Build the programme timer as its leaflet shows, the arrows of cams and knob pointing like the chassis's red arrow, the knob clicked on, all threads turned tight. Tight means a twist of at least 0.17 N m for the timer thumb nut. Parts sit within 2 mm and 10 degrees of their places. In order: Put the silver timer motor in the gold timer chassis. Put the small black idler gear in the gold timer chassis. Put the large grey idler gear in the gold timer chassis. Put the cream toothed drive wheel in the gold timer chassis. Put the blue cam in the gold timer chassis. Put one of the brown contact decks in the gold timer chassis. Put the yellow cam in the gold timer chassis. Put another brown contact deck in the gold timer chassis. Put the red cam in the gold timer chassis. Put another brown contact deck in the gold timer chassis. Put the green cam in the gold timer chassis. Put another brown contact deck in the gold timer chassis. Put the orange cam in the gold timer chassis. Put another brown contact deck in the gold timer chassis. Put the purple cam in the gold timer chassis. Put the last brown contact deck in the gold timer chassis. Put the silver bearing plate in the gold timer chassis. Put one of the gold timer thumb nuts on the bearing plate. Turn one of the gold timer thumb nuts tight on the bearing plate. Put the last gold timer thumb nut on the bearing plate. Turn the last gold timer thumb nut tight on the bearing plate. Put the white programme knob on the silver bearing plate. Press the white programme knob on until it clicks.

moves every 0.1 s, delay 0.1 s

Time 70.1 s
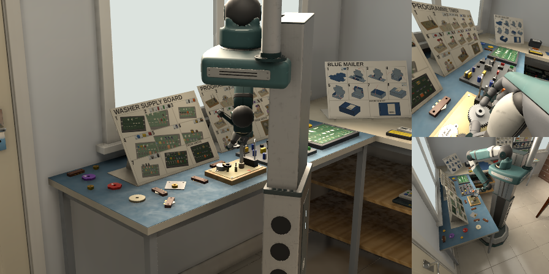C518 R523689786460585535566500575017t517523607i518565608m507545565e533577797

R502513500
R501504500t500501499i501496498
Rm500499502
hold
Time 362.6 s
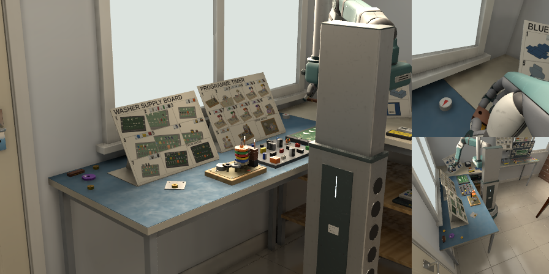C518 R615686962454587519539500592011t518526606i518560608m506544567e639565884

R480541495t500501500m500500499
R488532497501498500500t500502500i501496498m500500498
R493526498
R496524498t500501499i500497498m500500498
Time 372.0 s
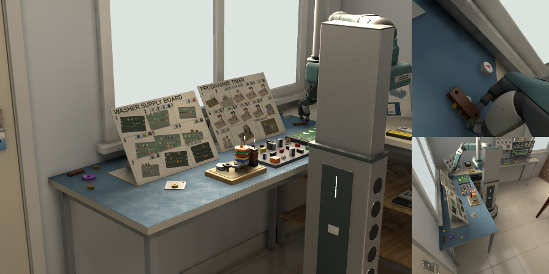C518 R618709959515599507458500591008t516531624i515565625m507544571e636582885

R495501501509481487500
R495501500510482487500
R496501499511483488500
R496501499512483488500
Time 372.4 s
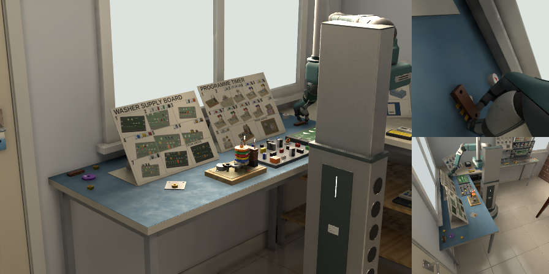C518 R616709960529592526434500575008t514531625i515565625m507544571e633583884

R496502499514484488500t501503499
R497502498515485488500
R498502498514488490500
R499501499511492493500
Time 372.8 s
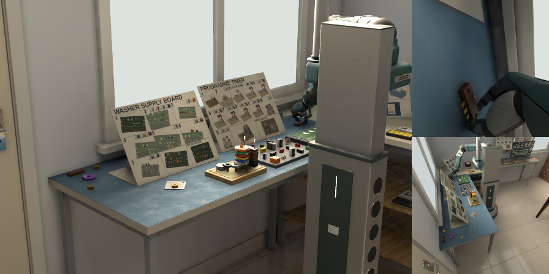C518 R615709961535579550418500558008t515532625i515565625m507544571e632586883

R499501499506496496500
hold
R500500499501500500500
hold
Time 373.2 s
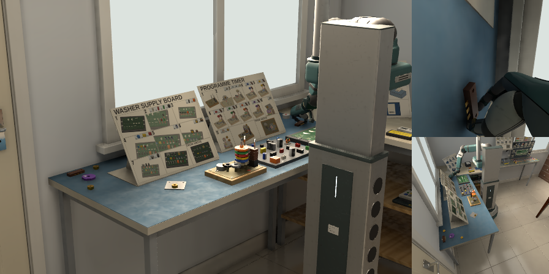C518 R614709961536571561414500551008t515532625i515565625m507544571e631588883

R500500500500500500500
R500500500t500501500i500499500
Rt501500500i500500501
Rt500498500i500502500
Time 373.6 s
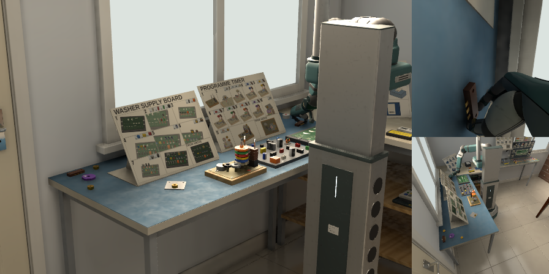C518 R614709961536570561414500551008t515531625i515566625m507544571e631588883

Rt500496500i500504500
Rt500488499i500510499m500500501
Rt500490500i500507500m500500502
Ri500503500
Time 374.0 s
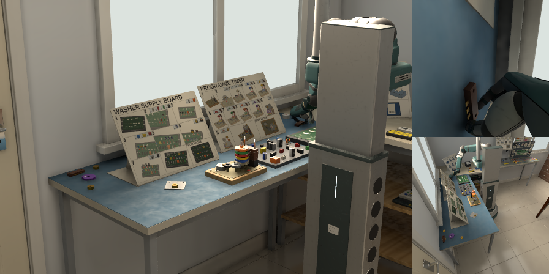C518 R614709961536571561414500551019t515524624i515572625m507543572e631588883

Rm500500502
R500494500499501501500
R500484500497502502500
R500481501491506506500
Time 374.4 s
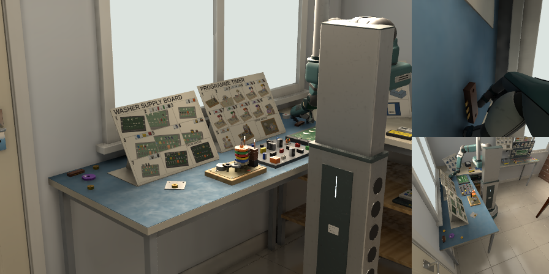C518 R614709961536571560414500552024t515520625i515574625m507543574e631588883

R500487500485512511500
R500492501481517514500
R500495501481520516500
R500496501483523517500
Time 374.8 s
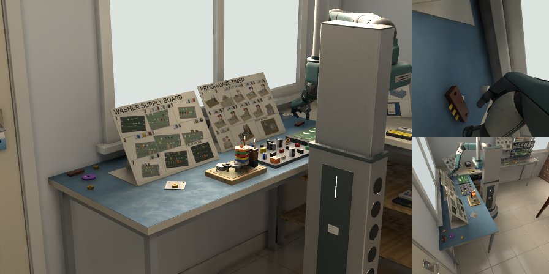C518 R614704960533586540424499565024t515519625i515573625m507543574e632579884

R500498500486524517500
R500497500488525518500
R501498500490526518500
R502498499492527518500
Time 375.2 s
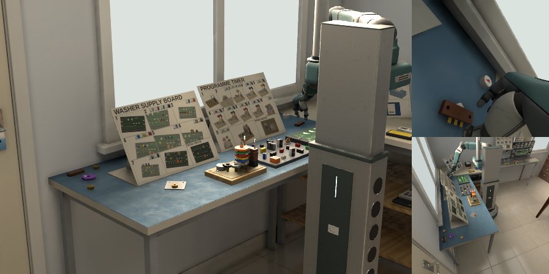C518 R613703959518598511451499587024t515519625i515573625m507543574e633577884

R503499498494527519500
R503499498496527519500
R502500497498526519500
R502500496500526520500
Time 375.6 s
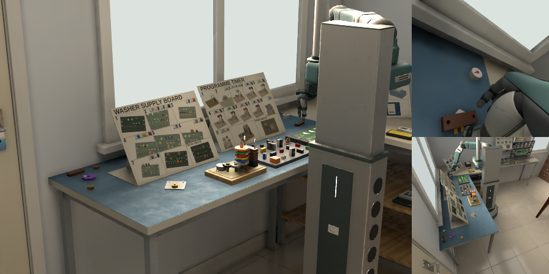C518 R613702958492600499488500599024t515519625i515573625m507543574e635576884

R503500495502526521500
R503500494504524521500
R502501494506521521500
R501501494506517518500
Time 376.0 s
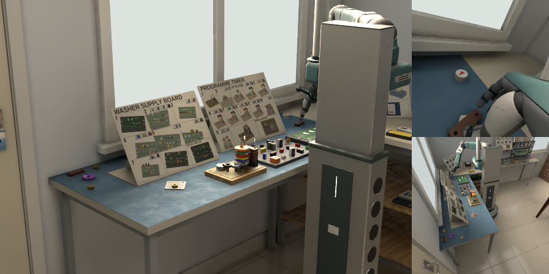C518 R613702957463592510525500597024t515519625i515573625m507543574e637576885

R501501496505512514500
R501500498504507508500
hold
hold
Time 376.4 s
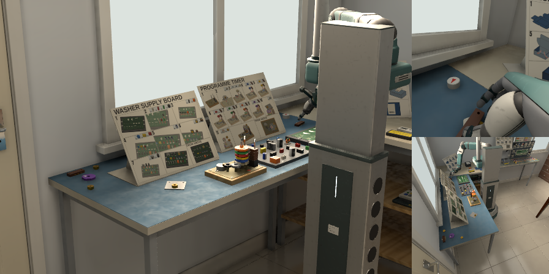C518 R613702955448582525543500590024t515519625i515573625m507543574e637578885

R500500500500500500500
hold
Rt500489500i500512500
Rt500480500i500521500
hold
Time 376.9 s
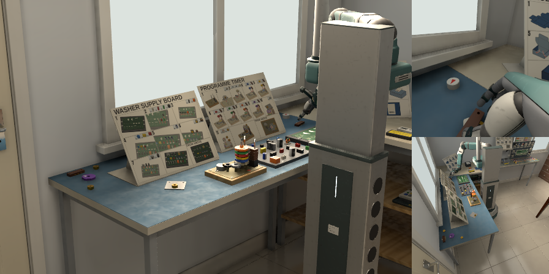C518 R613702955448581525543500590038t515511625i515584626m507543574e637579885

hold
hold
hold
R500500500501501502500
R499501500502503504500
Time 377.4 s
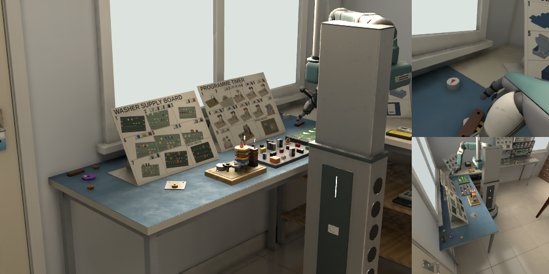C518 R613702955448581525543500590054t515500625i515594625m507543574e637579885

R498506500503504506500
R497514501504504507500
R498518500503503505500
R500517500
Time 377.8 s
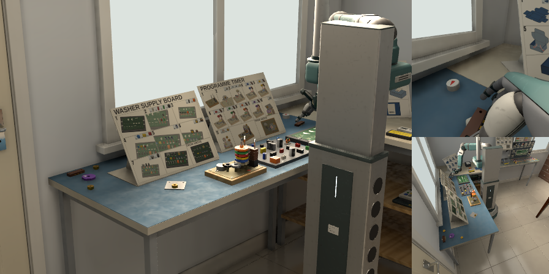C518 R612706956442575532548500588055t515499625i515594625m507543574e636586885

R500512500
hold
hold
R501500500
